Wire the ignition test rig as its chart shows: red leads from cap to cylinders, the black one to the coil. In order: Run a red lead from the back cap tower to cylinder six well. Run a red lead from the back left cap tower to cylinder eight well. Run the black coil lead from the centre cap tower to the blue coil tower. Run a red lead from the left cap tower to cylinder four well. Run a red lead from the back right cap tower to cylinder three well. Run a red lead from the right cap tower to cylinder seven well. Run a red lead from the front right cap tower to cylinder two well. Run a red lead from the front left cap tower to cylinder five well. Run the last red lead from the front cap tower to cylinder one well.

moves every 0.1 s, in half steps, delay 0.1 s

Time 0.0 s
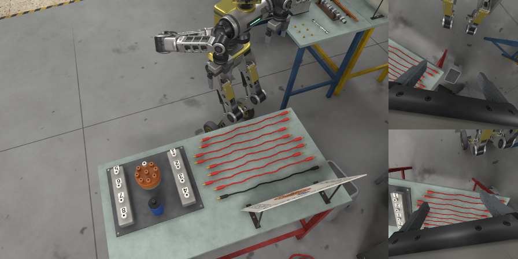C556 R513748488500600500576500565110e450712518 L584738542500600500576500565110e642694584

hold
B500500498
B500500493
B500500485
B500500477
R498500500 B500500470
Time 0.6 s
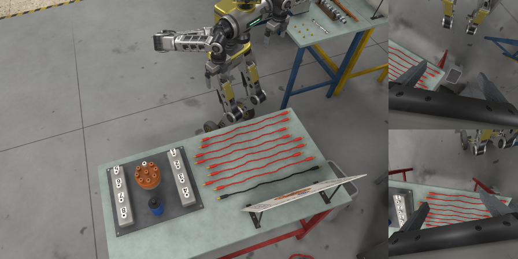C556 R510748489500600500578500562110e448712520 L582738541500600500578500562110e642694582

B500500463
B500500456
B500500450
L498500500 B500500444
B500500438
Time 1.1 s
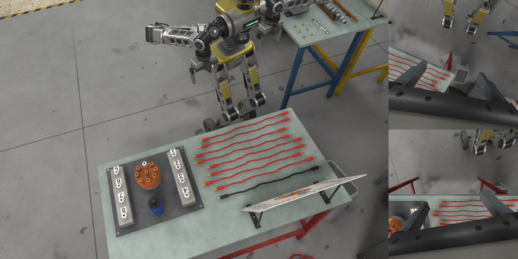C556 R492748496500600500587500549110e437712535 L572738536500600500587500549110e638694568

R498500500 B500500433
B500500429
B500500426
B500500423
B500500420
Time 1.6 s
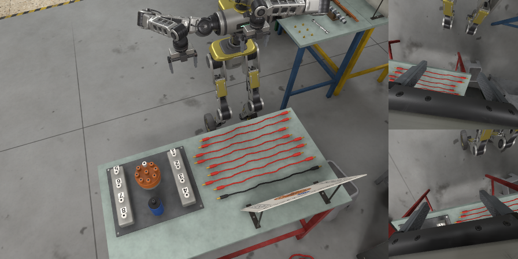C556 R466748514500600500597500524110e424712565 L554738531500600500597500524110e626694545

B500500418
B500500417
R500500502 B500500417
B500500417
B500500417
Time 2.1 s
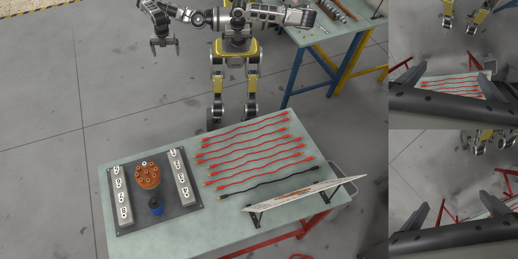C556 R444748543500600500600500493110e419712604 L532738531500600500600500493110e605694523

B500500419
B500500422
B500500425
B500500428
B500500433
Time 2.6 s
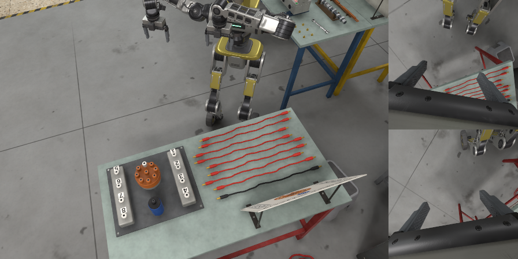C556 R431748575500600500593500464110e427712642 L513738538500600500593500464110e580694508

B500500438
R500500498 B500500443
B500500448
B500500455
B500500462
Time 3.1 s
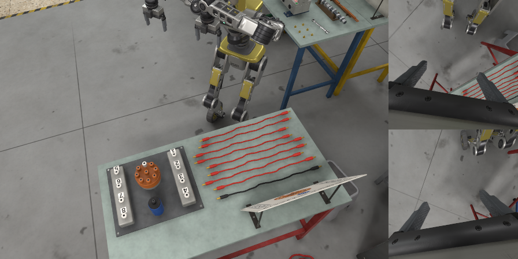C556 R429748601500600500583500444110e439712668 L500738547500600500583500444110e558694503

B500500469
B500500476
R500500498 L500500498 B500500483
B500500491
B502500496
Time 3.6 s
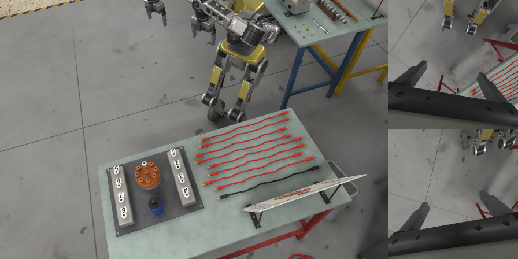C556 R429748612500600500577500437110e447712679 L495738551500600500577500437110e547694502

B511500494
B524500488
R497502496 B537499481
B547499476
B555499471
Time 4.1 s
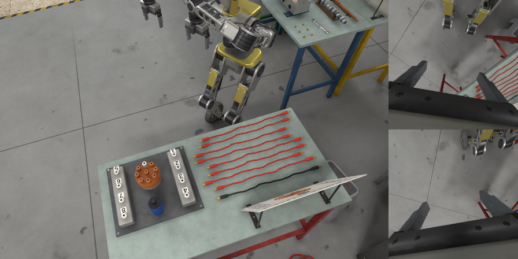C556 R422748608500600500574500433110e444712675 L485738545500600500575500433110e537694495

R500500500 B561498468
B563498467
B562498468
B559498470
B552499473
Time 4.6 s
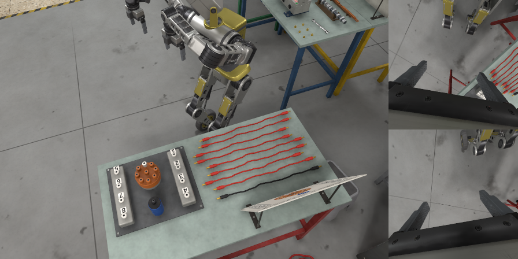C556 R402748598500600500566500425110e432712663 L456738528500600500566500425110e503694473

B543499477
B532499483
B520500489
B508500496
B502500504
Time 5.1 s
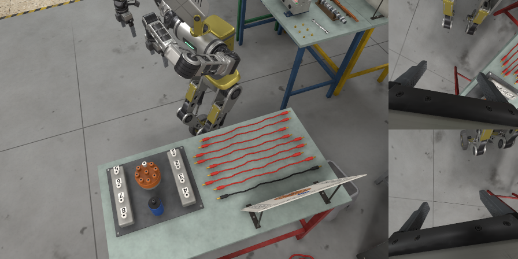C556 R389748594500600500561500421110e422712655 L439738520500600500561500421110e479694460

B503500513
B508500521
R497502494 B512500529
L500500498 B515501537
B517501544
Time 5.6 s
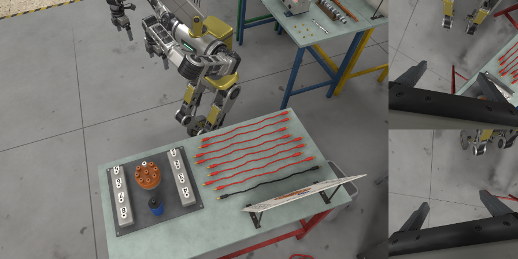C556 R384748583500600500566500425110e414712649 L440738514500600500566500425110e482694457

L502500498 B520501551
B522501558
B524501563
R500498498 B526502568
B528502572
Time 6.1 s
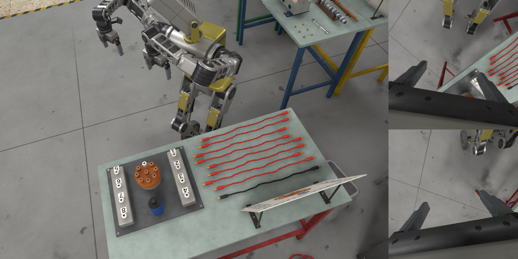C556 R373748550500600500581500441110e389712622 L442738494500600500581500441110e494694448

B529502576
B530502579
B530502581
R502500498 B531502582
B531503583
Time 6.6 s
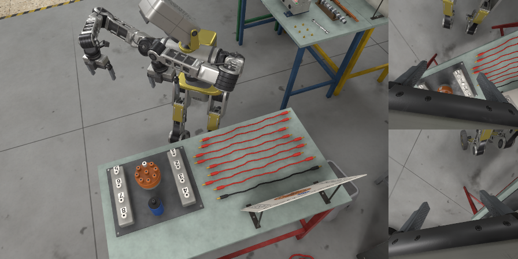C556 R369748501500600500594500467110e364712576 L451738468500600500595500467110e515694440

B531503582
L502500500 B530502580
R500500502 B529502578
B528502575
B527502571
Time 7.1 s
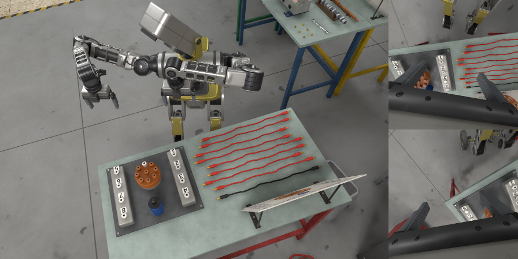C556 R380748452500600500600500497110e353712521 L469738445500600500600500497110e538694438

B526501566
B523501561
B521501555
B518501548
B516501541
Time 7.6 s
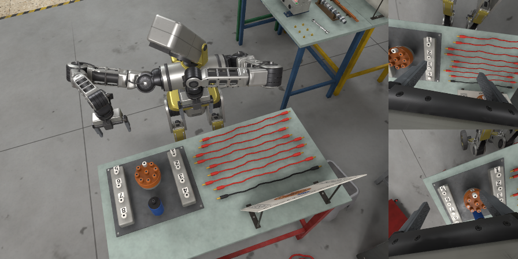C556 R398748418500600500598500521110e356712477 L487738432500600500598500521110e556694441

R498500500 L498500500 B513501534
R498500502 B510500526
B506500517
R498500502 B503500509
hold
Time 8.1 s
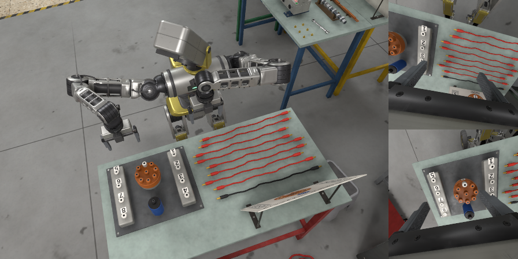C556 R409748405500600500595500530110e361712457 L495738428500600500595500531110e564694444

hold
L498500500
hold
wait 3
R500502498500504498500
R501508494501508496500e497514494
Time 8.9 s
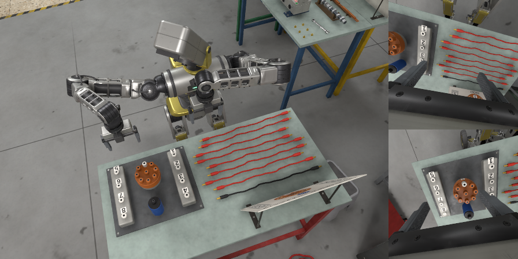C556 R409748405500600500595500531110e362712457 L495738428500600500595500531110e564694444

R502512489503514491500e496526487
R505518485504520489500e495532483
R509524480506526489500e494536479
R512528476508530486500e497542472
R517532471510532486500e500552464
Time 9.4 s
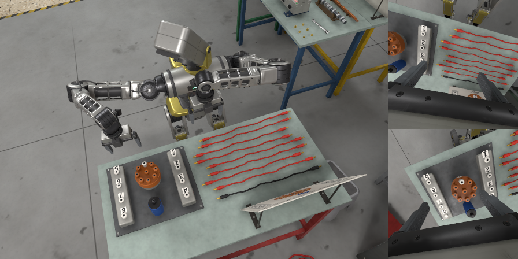C556 R410752402508600502598492515110e361719453 L495738428500600500595500531110e564694444

R525536467512536488500e504554455
R537538465514536489500e511550447
R544538462517536491500e520548440
R552540460518536497500e527542434 Le500500500
R560538461519536503500e534532427
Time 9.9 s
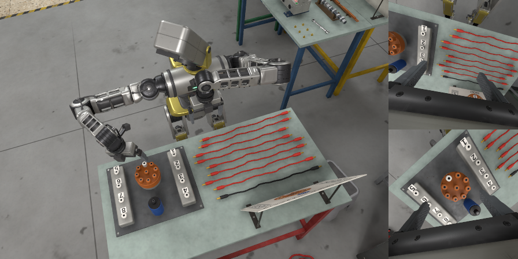C556 R419763392522597511595481477110e364734436 L495738428500600500595500531110e564694444

R570532457518538509500e545520419
R572530459515536514500e551512422
R568524462510534521500e560498423
R567518464504534526500e563486428
R563510465499534531500e564472434
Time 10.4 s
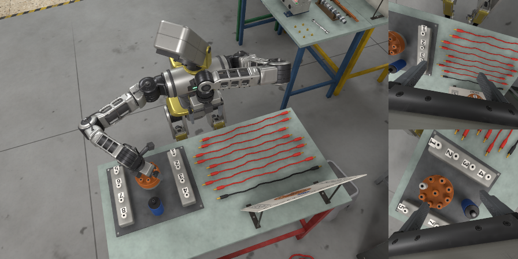C556 R436771382516597518585495448110e376737419 L495738428500600500595500531110e564694444

R555504464493534532500e567460444 Le502498502
R544496464488534535500e569450451
R534490464482534534500e564446462
R526484463477534532500e562446471
R518478464475532531500e555446480
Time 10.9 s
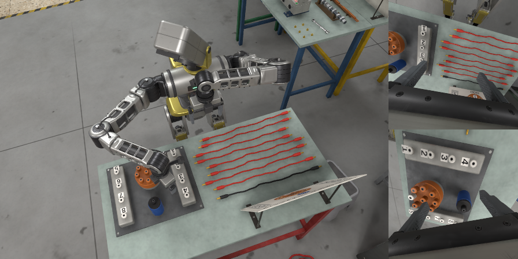C556 R449771372490599510562514423110e394726404 L495738428500600500595500531110e564694445

R512474465474528527500e551450487
R507474468474526523500e543454492
R503474473475522521500e538458497
R502476477478518516500e531464501
R499480482484514511500e522476500
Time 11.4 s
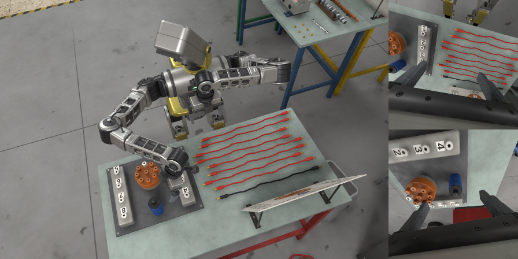C556 R452764362464593492535505407110e409711400 L495738428500600500595500531110e564694445

R498486488489508506500e513482502
R499494496e506492501
R502498500498500502500
hold
R500502500500500500500
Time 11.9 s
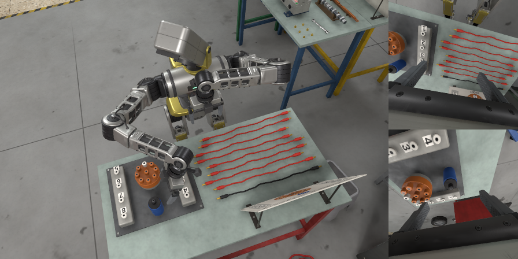C556 R452761360460591487530500405110e410709401 L495738428500600500595500531110e564694445

hold
R502502502500500500460 L510506496500498500460
R511506504500500500460 L527514491500492498460
R520512509500500500460e516488499 L546524486497488496460
R527518514500500500460e522486498 L563532479497484494460
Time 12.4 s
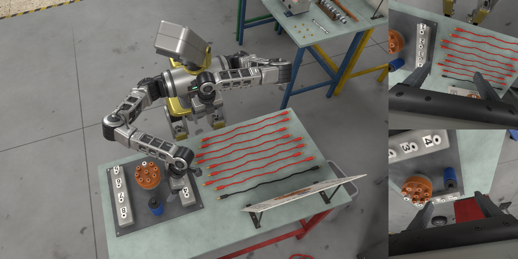C556 R453762360459591487530500405075e411709400 L497740427500600500594500533078e566694445

R533520516500500500460e526494496 L577540476497478494460
R540524517502500500487 L587546475497474492484
R542526519 L593548474496472490500
R542528519 L595550477496470490500
R544530519 L596550481494470491500
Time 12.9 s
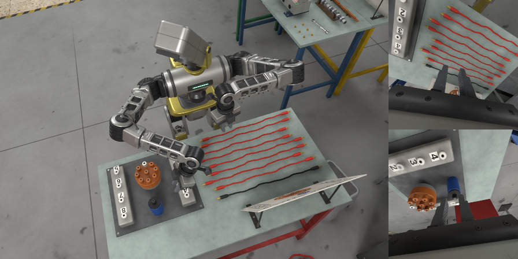C556 R462768365459591488530501405024e419708399 L518751420507600498585495552024e581701450

R544530519 L595550483494470491500
R544530519 L595550485496468490500
R544532519 L596552489496466490500e541522539
R546532518 L596552493494466491500
R544532519 L597550497494466489500
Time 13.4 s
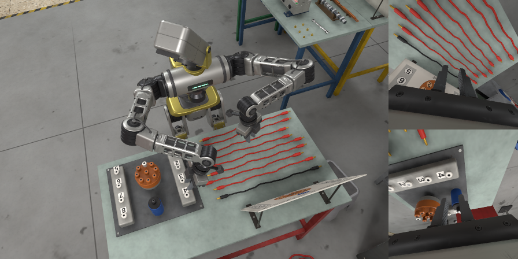C556 R475777370459591488530500405024e431713396 L547766416517599497563492577024e597710462

R544534517 L595550500496466489500
R544536517 L596550501496466489500
R542534517500500498500 L596550503494466489500
R542534517 L594552506494464489500
R542534517 L590550504494464491500
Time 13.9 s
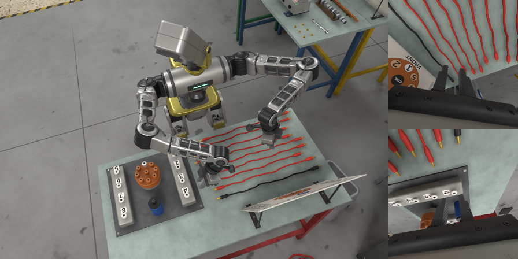C556 R486785374460591488530500404024e440717395 L571779416526597499537491592024e604717470

R540536517 L590550504494466491500e515520528
R539538515 L590550506494466489500e512518524
R539538515 L588548505494464489500e509520517
R537538516 L588550505496464489500
R537540516 L588550503496466489500
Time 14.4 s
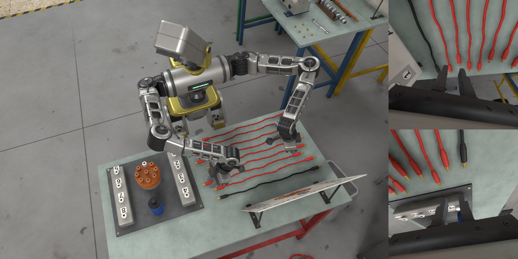C556 R497795379460591488530500404024e451724396 L596793417534594504503494600024e608723477

R535538514 L579546500494468491500
R531534513 L567540500495472493500
R524526510 L553532501497478492500
R517520507 L538522499497484494500
R511512504 L524514500497490496500
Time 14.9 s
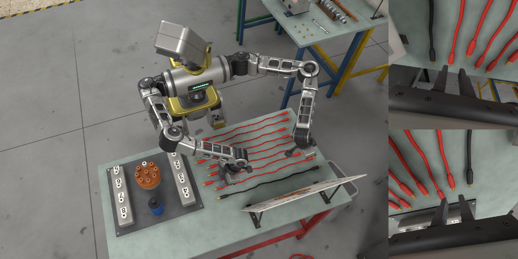C556 R506805382460591488530500404024e461731399 L616804417540591512475498597024e608729477

hold
hold
hold
hold
R502516498 L500516498
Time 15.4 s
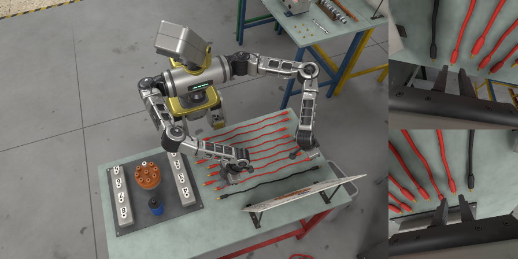C556 R507806383460591488530500404024e462732399 L619806417540591513471500596024e608730477

R502532498 L499534496
R502542498 L499542496
R502540498 L500540498
R502532500 L500532500
R502524500 L500526500
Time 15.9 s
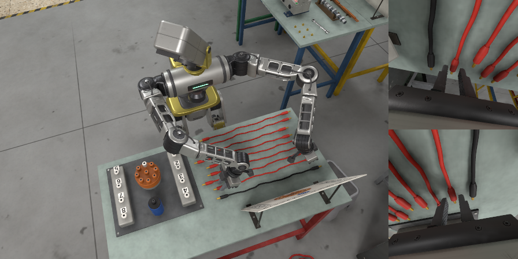C556 R508814382460591488530500404024e464737400 L619814416540591513471500596024e607733474

R500514500 L500514500
hold
R500500500
hold
R500500500500500500476 L502500500500500500476
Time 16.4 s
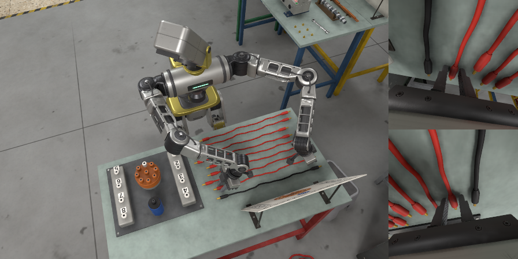C556 R508818382460591488530500404024e465739401 L619818417540591512471500596024e607735473

R500500500
L500500500
hold
hold
hold
R502482500501500494500 L498482500497500507500
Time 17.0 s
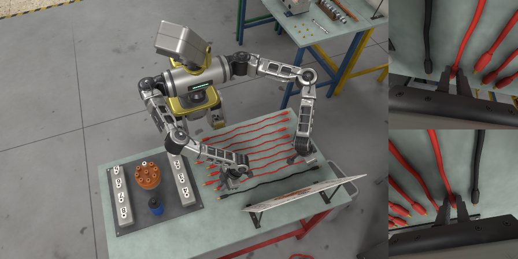C556 R508818382460591488530500404014e465739401 L619818416540591513471500596014e607735473

R502466500504500487500 L496466499495500515500
R498462498506500479500 L491462497492500524500
R496468499509500472500 L489466496493500528500
R494468499513500467500 L483468493491500532500e507486527
R491466497512500465500 L474466490488500535500
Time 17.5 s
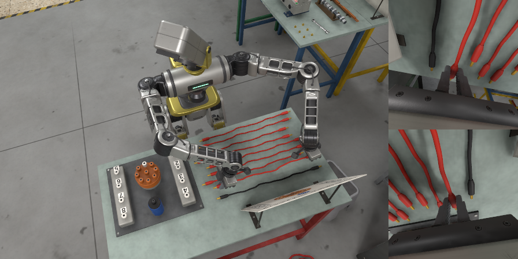C556 R508810382477597492530500405014e455733396 L617809416523597507471500596014e609732479

R483466495512500463500e408484484 L463466488488498537500
R476468492512502463500e403486491 L449468487488498537500
R468468491508504466500e398492498 L426464483488498535500e504500513
R460466493505508469500 L406462484489498530500e502490510
R454470492503510473500 L394462484490498524500
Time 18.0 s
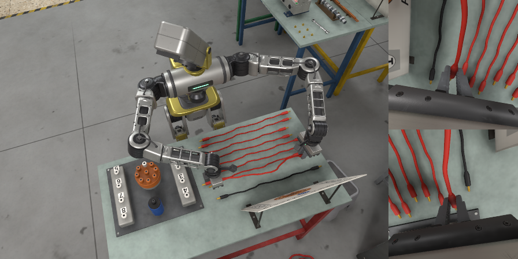C556 R501800380510599501528498404014e429730393 L602800412490599496469501595014e610731485

R452476492502512477500 L390466485491496520500
R450474491500512478500 L389466483491494520500
R446474491498514478500 L390470485491496520500
R441478490500514480500 L390474485491496520500
R439478488500512480500 L387476483491496520500e494490479
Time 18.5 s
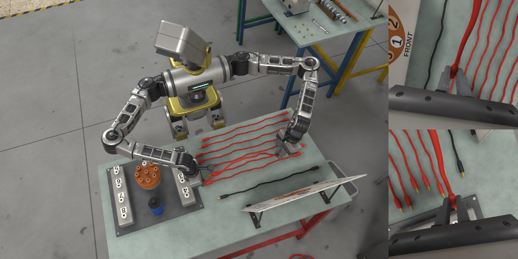C556 R487793378532595498515493401014e404730399 L572791408472595487465502594014e610730484

R437480489500512480500 L387478483491496520500
R433480489499512480500 L387480483491496518500
R429482490499512480500 L387482483491494518500
R427482490500512480500 L387482483491494520500
R423484491500512480500 L387484483491496520500
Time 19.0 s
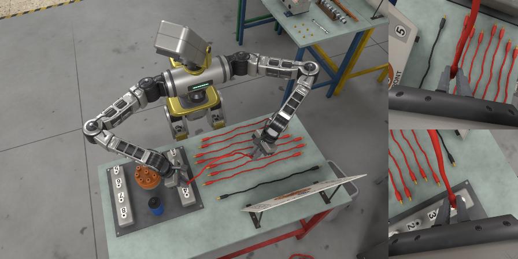C556 R469788375549587493502491400014e381732413 L541785404457588478460503592014e607728475

R422484493499510480500 L387484481491496518500e474494446
R418486494499510482500 L389484483491496518500
R414486495501512482500 L389484483491496518500
R412488497500512480500 L387484483491496518500
R409490502499512480500 L387484481491496518500
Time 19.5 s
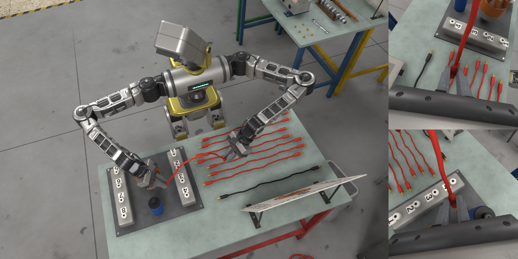C556 R446783374563576486489491401014e366734434 L511781400444577470456503590014e600728460

R405492504499512480500 L389484483491494518500e451498440
R404494507501512482500e478504573 L391484483491494520500e443504439
R400496511501510482500e484512570 L389482483491496520500e439514442
R399498514499510480500 L389482481491496518500
R398500518499510480500 L391480481491494518500
